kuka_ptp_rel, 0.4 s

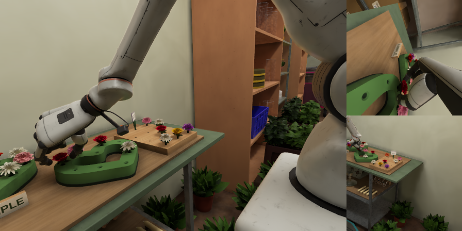R joints -14 28 112 -61 -27 4, 704 231 77, 61 -8 -79, 18 98 4, 27, tips 19 34 176, 21 100 177, 9 64 89, -14 61 79, -31 60 72. Torso joints 516. Base. Camera 92 404 318, 64 -73 -24, -76 -65 -6

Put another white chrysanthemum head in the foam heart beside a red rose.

PTP_REL {A1 0.03, A2 -0.16, A3 0.06, A4 -0.26, A5 0.03, A6 0.25}
GRIP(34.8)
SET_thumb({thumb_x 0.9, thumb_y -3.3, thumb_z 0.0})
SET_index({index_x 0.0, index_y 2.5, index_z 1.1})
SET_middle({middle_x -0.5, middle_y -1.5, middle_z 13.0})
SET_ring({ring_x 0.6, ring_y -3.0, ring_z 7.7})
SET_little({little_x 0.4, little_y -2.7, little_z 6.8})
